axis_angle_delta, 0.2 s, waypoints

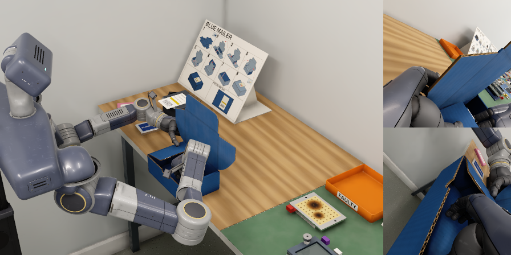R 511 -32 17, 25 3 -97, -3 100 2, 74, tips 13 1 124, 19 89 125, 4 90 125, -13 91 122, -28 92 108. L 585 79 88, -28 -93 -23, -96 29 0, 51, tips 17 -12 124, 21 -77 126, 4 -78 125, -12 -79 121, -28 -80 109. Base. Camera -308 -1372 1221, 45 72 -53, 85 -53 0

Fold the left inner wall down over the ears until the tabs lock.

right position: 0.0 -0.3 -0.8; rotation: -0.43 0.88 0.18 0.7; gripper: 7.2; thumb: 0.2 0.3 0.0; index: 0.2 0.2 0.1; middle: 0.0 -0.1 0.0; ring: 0.0 0.0 0.0; little: 0.0 0.1 0.0
left position: 0.1 -0.1 -0.4; rotation: 0.11 -0.16 -0.98 0.3; gripper: 5.3; thumb: -0.5 0.3 0.0; index: 0.0 0.0 0.0; middle: 0.0 0.0 0.0; ring: 0.0 0.0 0.0; little: 0.0 0.0 0.0
base: 0.0 0.0 0.0
